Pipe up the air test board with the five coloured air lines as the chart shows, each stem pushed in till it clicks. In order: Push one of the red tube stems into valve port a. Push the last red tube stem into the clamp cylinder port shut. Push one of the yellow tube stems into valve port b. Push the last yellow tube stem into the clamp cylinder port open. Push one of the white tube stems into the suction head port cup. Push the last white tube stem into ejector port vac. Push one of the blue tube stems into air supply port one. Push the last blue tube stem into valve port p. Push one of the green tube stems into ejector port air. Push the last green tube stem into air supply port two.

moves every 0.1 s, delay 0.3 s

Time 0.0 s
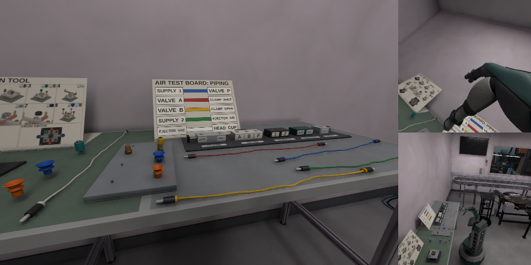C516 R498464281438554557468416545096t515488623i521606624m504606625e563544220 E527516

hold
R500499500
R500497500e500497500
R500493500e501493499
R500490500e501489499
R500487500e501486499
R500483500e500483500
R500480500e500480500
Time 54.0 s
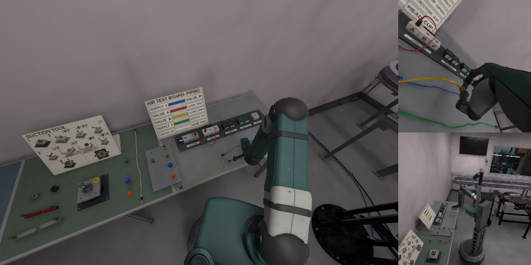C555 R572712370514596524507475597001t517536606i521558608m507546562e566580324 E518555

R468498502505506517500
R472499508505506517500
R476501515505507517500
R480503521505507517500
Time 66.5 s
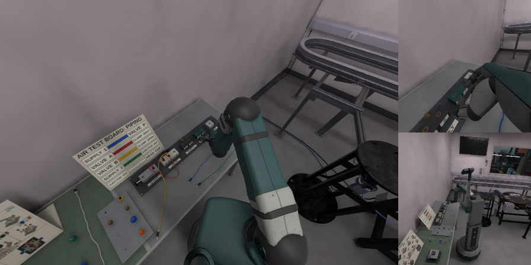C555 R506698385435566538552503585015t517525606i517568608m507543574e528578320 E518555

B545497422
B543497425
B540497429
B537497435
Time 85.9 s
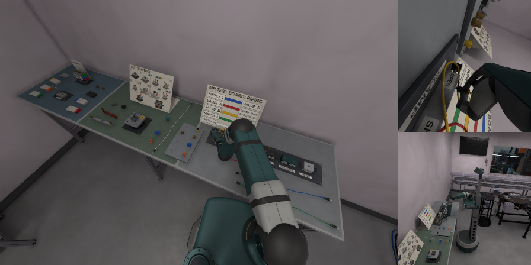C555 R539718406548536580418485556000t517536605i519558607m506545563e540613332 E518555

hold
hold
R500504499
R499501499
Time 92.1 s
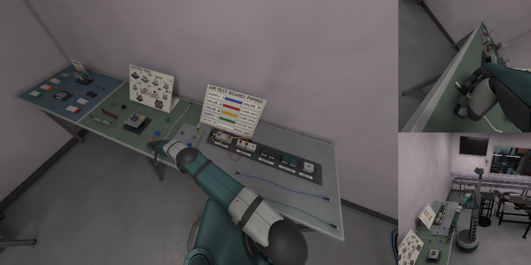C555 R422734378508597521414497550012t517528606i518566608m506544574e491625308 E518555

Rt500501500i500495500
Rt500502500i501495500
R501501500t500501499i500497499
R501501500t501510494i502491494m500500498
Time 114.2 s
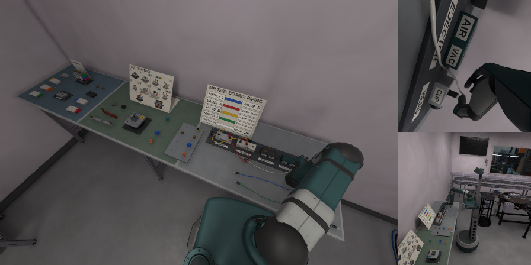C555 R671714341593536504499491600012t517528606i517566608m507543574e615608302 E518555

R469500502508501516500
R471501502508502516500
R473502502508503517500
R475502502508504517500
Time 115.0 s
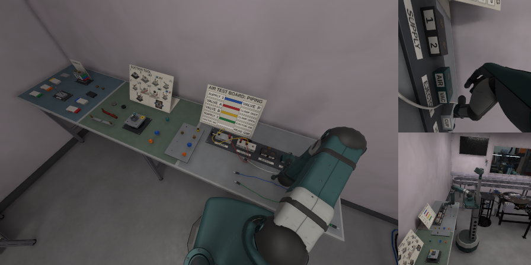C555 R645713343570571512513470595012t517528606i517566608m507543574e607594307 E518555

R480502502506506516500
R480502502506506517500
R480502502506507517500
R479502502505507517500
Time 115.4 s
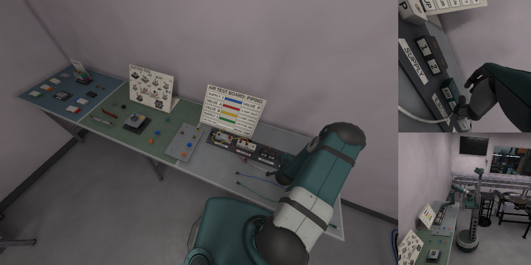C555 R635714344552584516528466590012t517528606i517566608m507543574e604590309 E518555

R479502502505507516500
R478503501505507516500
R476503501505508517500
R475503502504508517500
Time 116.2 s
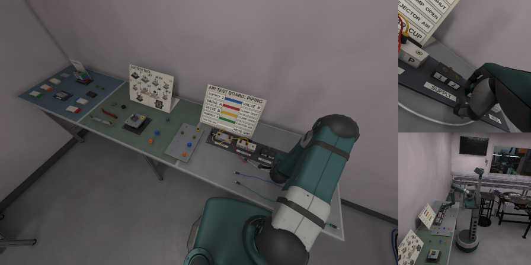C555 R615717345512597523561475575012t517528606i517566608m507543574e597585312 E518555

R468509502502507516500
R472512502501506513500
R477513502501504510500
R487509502500502506500
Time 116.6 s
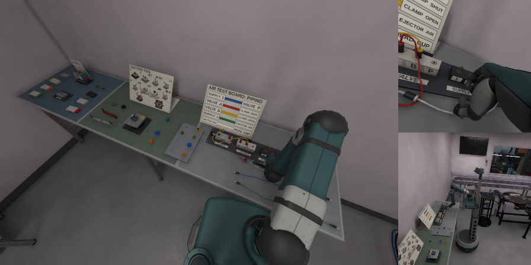C555 R602719346491596527573488567012t517528606i517566608m507543574e592585316 E518555

R495503501500501502500
hold
hold
R494507505500498500500
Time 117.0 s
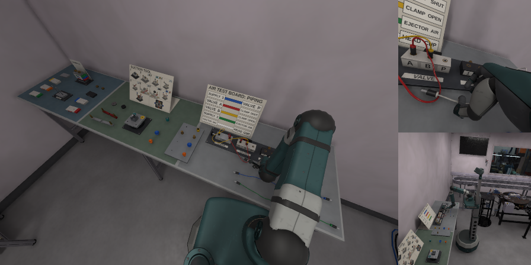C555 R594723347481594528578497563012t517528606i517566608m507543574e588588319 E518555

R489514509500496500500
R489520508500496500500
R493521506
R496518503
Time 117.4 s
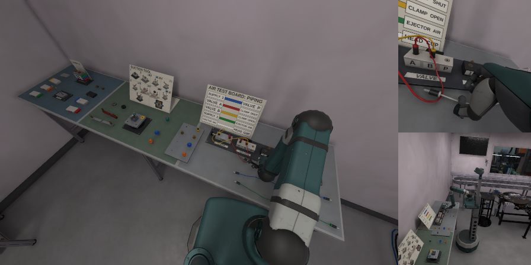C555 R592725349480594528577497564012t517528606i517566608m507543574e587589320 E518555

R498514501
R499508500
hold
hold
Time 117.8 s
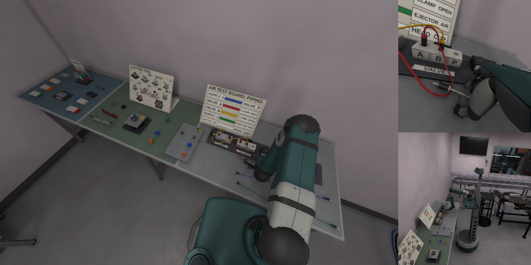C555 R589733351480594528575497566012t517528606i517566608m507543574e585598323 E518555

Rt500504500i500496501
hold
hold
R498505499t500502500i500496500
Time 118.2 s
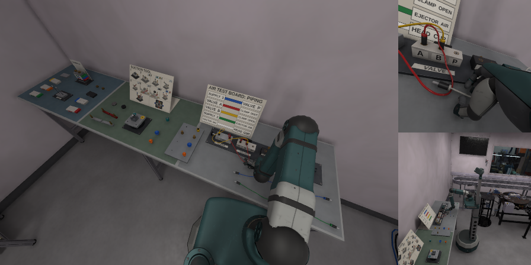C555 R590734351480594529575495566012t517528606i518565607m507543574e585599324 E518555

Rt500502500i500495500
Rt500498500
R498505499498500501500t500496500
R497505498i500495500
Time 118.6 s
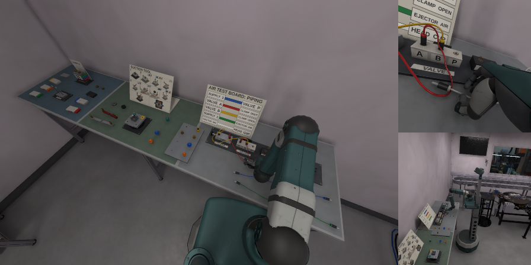C555 R590733351481594529575495566006t517532606i518563608m507543574e585599324 E518555

Ri501495500
Rt501502500i501498499
Rt501510496i501492495m500500498
Rt502517492i503485491m500500497
R497505499t502519490i503481489m500500497
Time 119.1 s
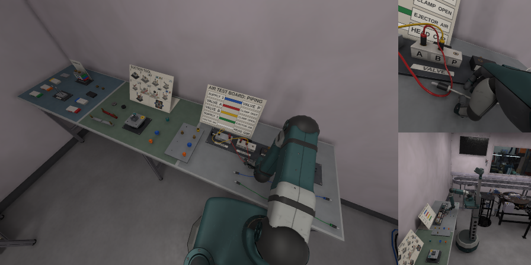C555 R590733351481594529575495566009t517529606i518562608m507543574e585599324 E518555

Rt502514493i502487493m500500497
Rt502513494i500489495m500500497
Rt499496504i498500505m499500504
Rt500498503
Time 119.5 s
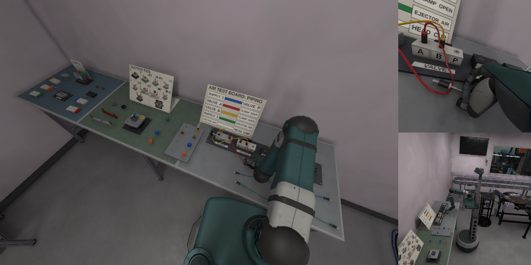C555 R589735350480594528575496566000t518540602i522552602m507543571e585600324 E518555

Rt500501503i500499503m500500504
Rt500502502i500497500
Rt500502502
Rt500499501i500499500
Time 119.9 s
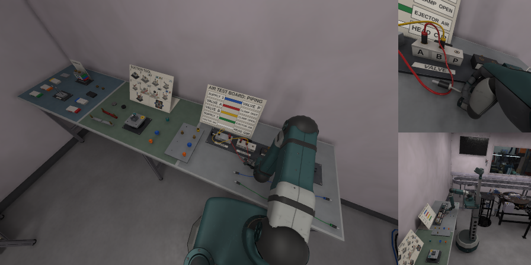C555 R589734351480594528575496566000t518540604i519552607m506543573e585599324 E518555

Rt502507496i502492495m500500499
Rt503515490i504485489m500500497
R499497500t503519487i504481486
R498487501500499500500i503482486m500500497
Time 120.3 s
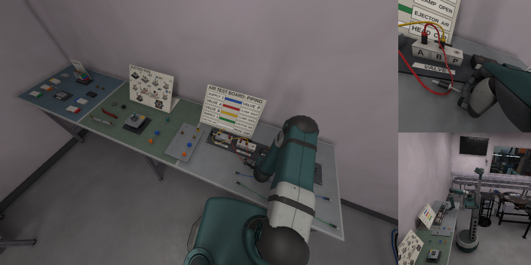C555 R589734351480594528575497566000t517542606i519553608m507543574e585599324 E518555

R498477501i504481486m500500497
R496471499t504520486i505481485m500500497
R493471494500499500500m500500497
R490474488m500500497
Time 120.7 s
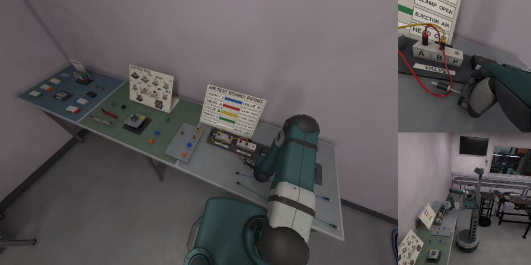C555 R589732351480594527574497567000t518542605i519551608m507543571e584597323 E518555

R488485483500499500500m500500497
R486499479500499500500m500500497
R489514480
R496524485500501500500m500501498
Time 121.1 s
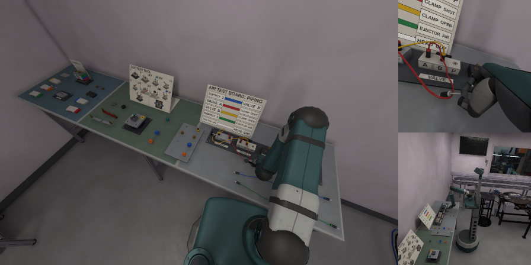C555 R586720348479594527574497568000t517542606i519551608m507543567e582585321 E518555

R503528490500502500500
R508525493500503500500m500501499
R509521494500503500500
R509516495500503500500
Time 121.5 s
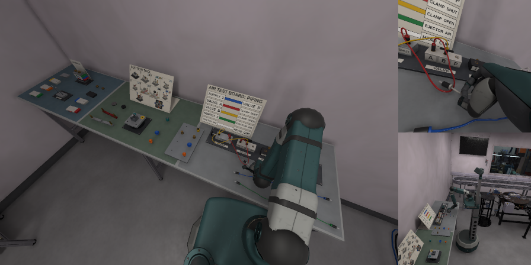C555 R582724340479594527573496568000t517542606i519551608m507544564e583591323 E518555

R507510497500502500500
hold
R502502499
hold
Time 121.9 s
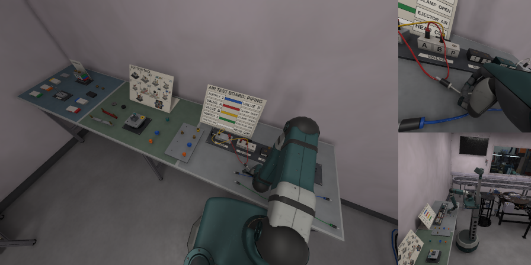C555 R586733338480594528576497565000t517542606i519551608m507545563e587601323 E518555

hold
hold
hold
Rt503517488i504483487m500500501
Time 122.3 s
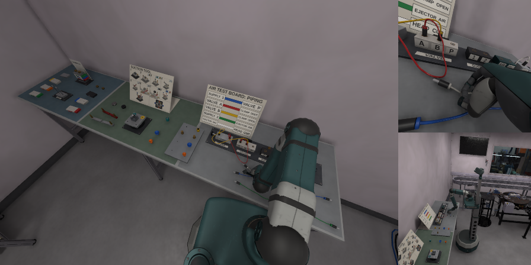C555 R587734338481594528577496564000t517542606i519551608m507545563e588602323 E518555

Rt501506495i501495494m500498503
Rt500492501i499509499m500499506
Rt500486501i498515500m499500509
Rt500484502i498515501
Rt500484503i499508501m500500505
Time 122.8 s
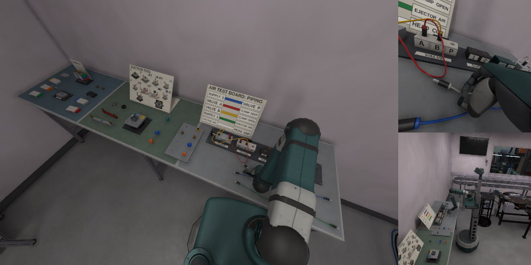C555 R587734338481594528577496564000t517542605i519551608m507544564e588602323 E518555

Rt500488502m500500502
Rt499491503
Rt499494502i500499500m500500501
Rt498495502
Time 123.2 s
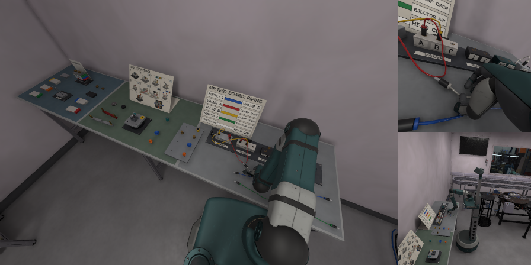C555 R587734338481594528577496564010t518530605i517566608m506544573e588602323 E518555

Rt498496502
Rt498497502
hold
R497499501501501501500t498498502
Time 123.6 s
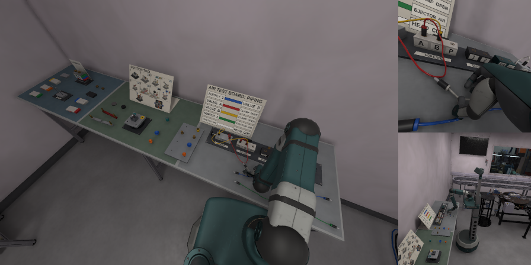C555 R587734338481594528577497564015t518525605i517566608m506543574e587602323 E518555

R493495504503503504500
R489491508505505506500t499498502
R486489511506506508500t500501501
R486494511506505508500t501503500
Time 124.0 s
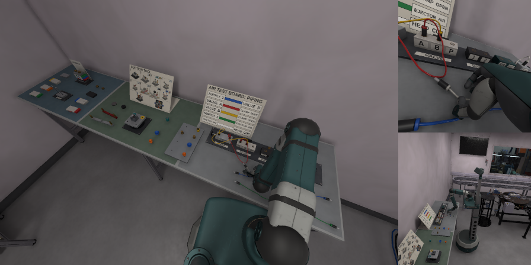C555 R586734338480594529577497564014t517526606i517566608m506543574e587601323 E518555

R487502510505503506500t501504499
R490508507503501504500
R495511504
R498509501
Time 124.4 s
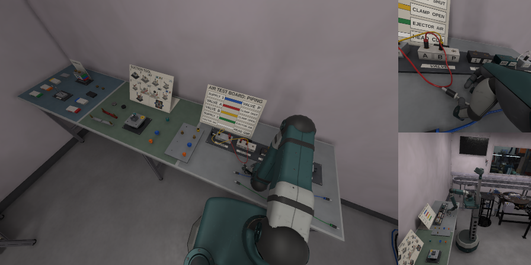C555 R581730342473589538582500558014t516525608i517566608m506543574e583600325 E518555

R500505500
R500501500
hold
hold
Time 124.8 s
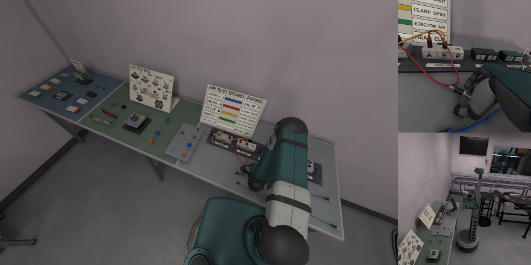C555 R578734344470587540582502557012t517528607i517566608m506543574e580604326 E518555

Rt500503500i500495500
hold
hold
Rt500503500i500495500
hold
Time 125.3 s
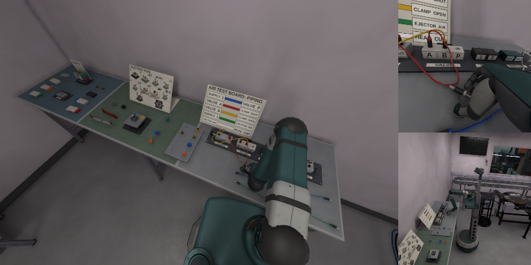C555 R578734344471587540582502557009t517529607i518563608m506543574e580605326 E518555

Rt500503500i500495500
Rt500498500i500499500
Rt501506496i501493496m500500498
Rt502515492i503487491m500500497
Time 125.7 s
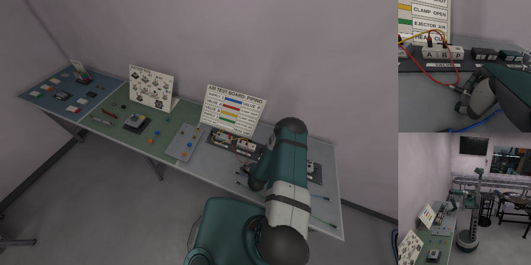C555 R578734344470587540582502557004t517532607i518559608m506543574e580605326 E518555

Rt502518490i503485490m500500497
Rt501512494i502489493m500500497
Rt500507497i501492496m500500497
Ri499493496m500500497
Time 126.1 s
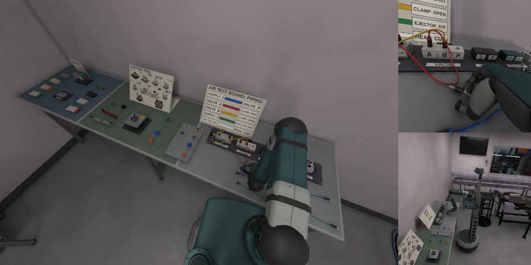C555 R578734344470587540582502557001t518534605i519557607m506543572e580605326 E518555

Rt502508495i498492495m500500497
Rm500500497
Rt500504498i500496498m500500499
Rt499500500i499500500m500500502
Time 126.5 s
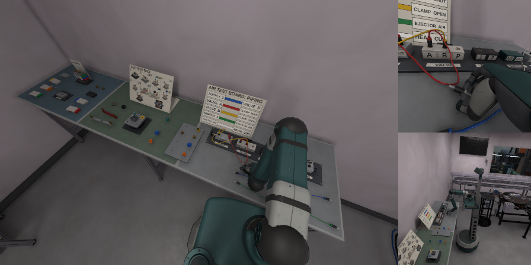C555 R578734344470587540582502557001t517534606i519557607m506543568e580605326 E518555

Rt499497501i499502500
Rt499495502i500503500
Rt499493501i499506499m500500502
Rt500494501i499506500m500500503
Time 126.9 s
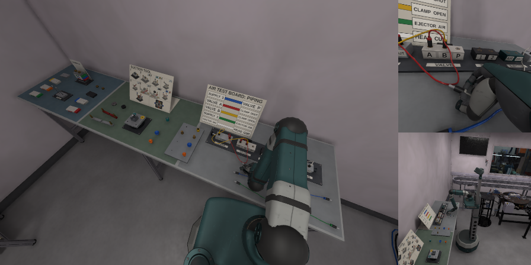C555 R578734344470587540582502557002t518534606i519558608m506543568e580605326 E518555

Rt500495500m500500504
hold
Rt500499500m500500503
Rt500503500i500498500m500500501
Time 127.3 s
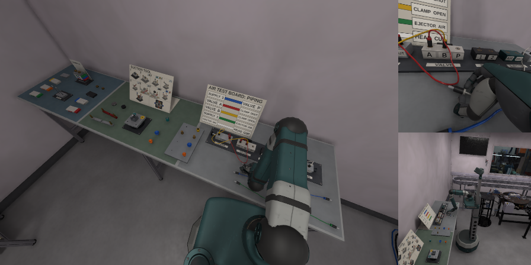C555 R578734344470587540582502557011t517528606i518564607m506543571e580605326 E518555

R500500501t500505499i500497499m500500497
R499500502
R497500503500499500500m500500497
R496500503t500499501i500502502m500500502
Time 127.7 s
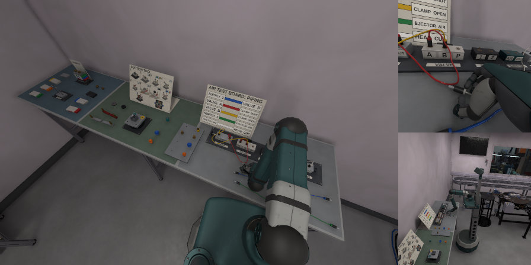C555 R578734344470587540582502557011t518528606i518564607m506543574e580605326 E518555

R497500502500499500500i500503502
R499500501
Ri499502500m500500502
Ri499502500
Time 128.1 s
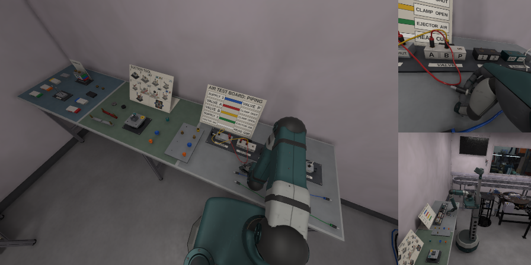C555 R577734345470587540582502558008t518530606i518563607m506543572e579604327 E518555

hold
Rt500505500i500496501
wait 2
Rt500502500i501495500
Ri501495500
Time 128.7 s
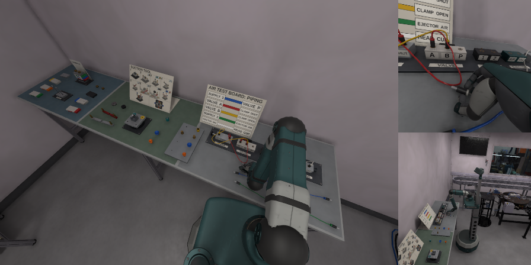C555 R577734345470587540581502558007t518532607i518563608m506543574e579604327 E518555

Rt500497500i500499500
Rt501505496i501494496m500500499
Rt502514491i503487491m500500497
Rt503520488i504483488
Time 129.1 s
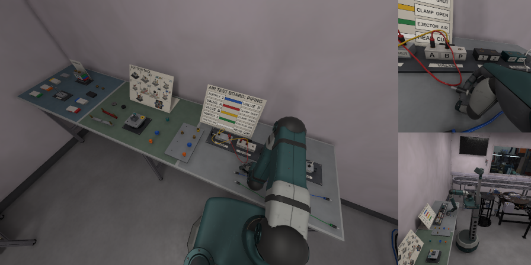C555 R577734345470587540581502558002t518534607i519559608m506543574e579604327 E518555

Rt501516491i503485491m500500497
Rt501512494i503488494m500500497
Rt500508496i501491496m500500497
Rt500508496m500500497
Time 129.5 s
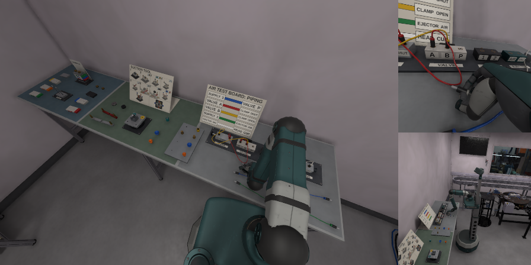C555 R577734345470587540581502558000t519535605i519558606m507543571e579604327 E518555

Ri502491496m500500497
hold
R501495501m500500497
R502485502500499499500
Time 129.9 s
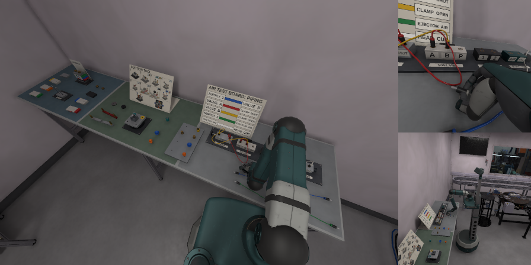C555 R577734345470587540581502558000t518535606i518557607m507543568e579604327 E518555

R505474504500497495500
R511468508499494492500m500501498
R516467511499492488500
R519469512499490486500
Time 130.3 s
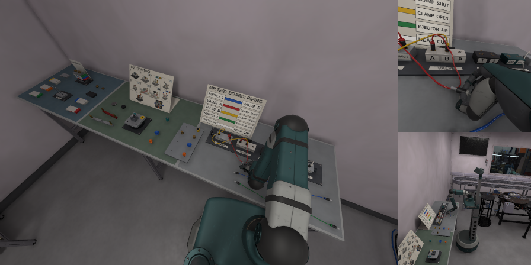C555 R578730346471587539581501559000t518535606i519557607m507543564e579601326 E518555

R521472511498490484500
R522475509498490484500
R524479504497491484500
R527483499497492483500
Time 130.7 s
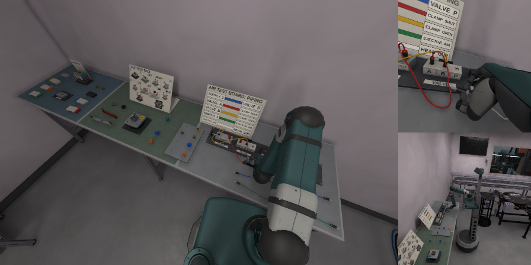C555 R585717350482592535572488568001t518535606i519557607m507544563e581587322 E518555

R529487493497493483500
R531491487496494482500t502510495i501491495m500501500
R533493483495495482500t502512493i501489493
R534496480495496482500t502514492i502487492
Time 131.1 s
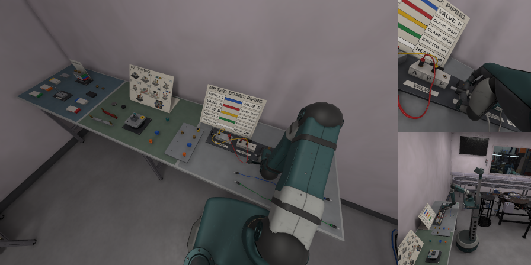C555 R596708351501596530558475578001t518535606i519557607m507544563e584578317 E518555

R535497479494497482500t502516491i503485491
R535498480493497483500t502518489i504484489
R534498482493497483500t502517490
R533498483493497483500t502518489
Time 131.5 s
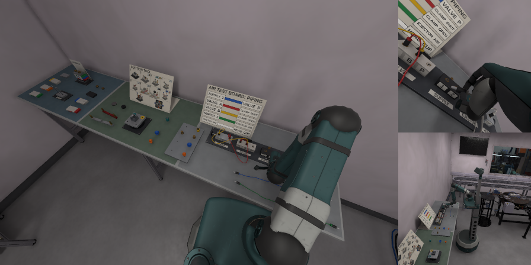C555 R611706343524594523545468584001t518535606i518557607m507545563e591577312 E518555

R532498487492496483500t502519488i504482488
R532498492491495483500
R530499499491495484500t502516490i503485490m500500499
R528499505492494484500t501512493i502488493
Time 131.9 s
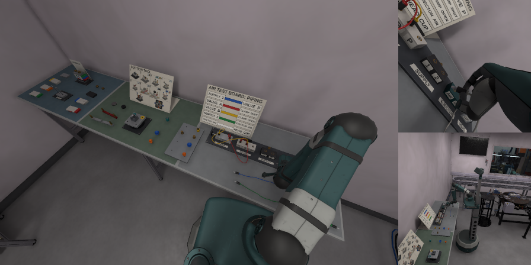C555 R625705336546588515532468589001t518535606i518557607m507545563e599578307 E518555

R527499512492493485500t501508496i502492496
R526499518491492485500t501509495i499490494
R524499521491492485500t502512493i496489493
R523500523492492485500t503514492i500487492m500500501
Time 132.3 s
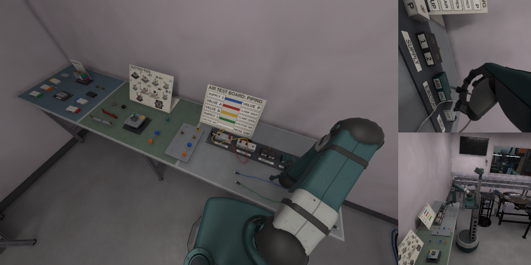C555 R638704336564576510517473595001t518535606i524557608m507545562e604580304 E518555

R523500524492492485500t503516491i502485491
R523501524492492486500t502514492i503488492
R520504522492493487500t502516491i503486491
R516508518494495489500t502518489i504484489
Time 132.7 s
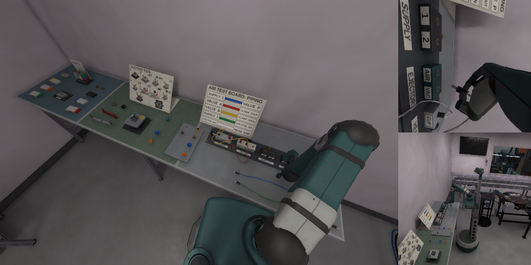C555 R649703345578562509501484599001t519535606i518557607m507545562e605584305 E518555

R510508511496497493500t502520488i504482488
R504504505t502519488
Rt502518489i504484489
Rt501514492i503487491m500500499
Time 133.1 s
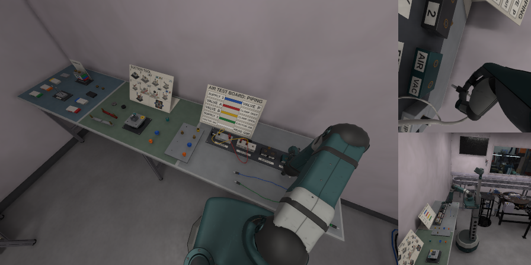C555 R658705353587548511491495599001t519535605i519557607m507545563e606590307 E518555

R499500500500500500500t501509495i502490494m500501498
Rt501508496i502492495m500500499
hold
Rt500508496
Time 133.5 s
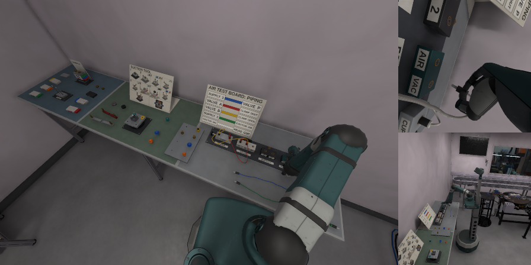C555 R658705354588547511490496599001t519536605i519557607m507545562e606591308 E518555

hold
R500502499500500499500
R499505494499499494500
R499509491498498491500
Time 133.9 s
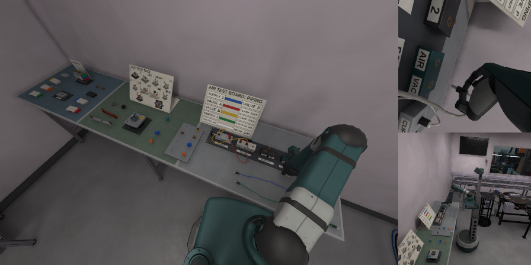C555 R658705354588547511490496599001t519535606i519557607m507545562e606591308 E518555

R499513492498498491500
R500513494498499494500
R500511496499499497500
R500508498t500510495i501490495m500500501
